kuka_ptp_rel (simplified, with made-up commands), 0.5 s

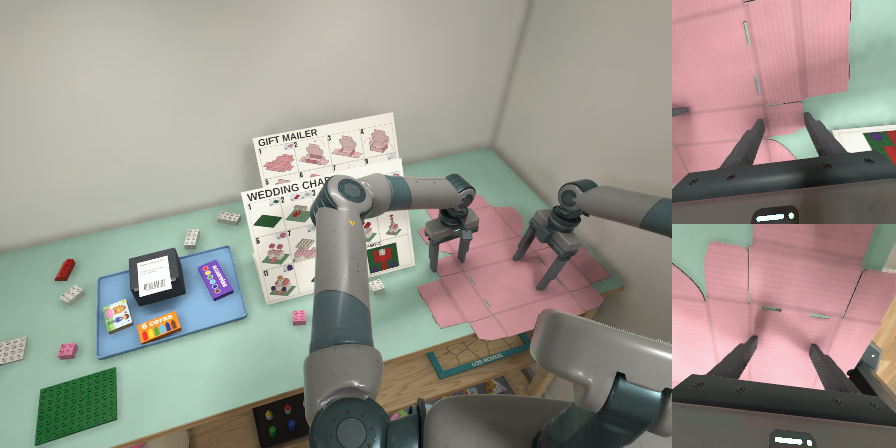R joints 99 27 -120 73 119 -66 -80, 702 -179 17, -9 18 -98, -90 -44 0, 96. L joints 98 13 -116 74 106 -65 82, 707 39 16, 4 -8 -100, -44 89 -9, 74. Torso joints 605. Base. Camera -167 222 987, 71 10 -70, 13 -99 -1

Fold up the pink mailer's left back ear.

R: PTP_REL {A1 0.06, A2 -0.21, A3 -0.10, A4 -0.08, A5 -0.08, A6 -0.12, A7 0.25}
R: GRIP(96.0)
L: PTP_REL {A1 0.55, A2 -0.18, A3 0.19, A4 -0.12, A5 0.40, A6 -0.63, A7 0.11}
L: GRIP(71.7)
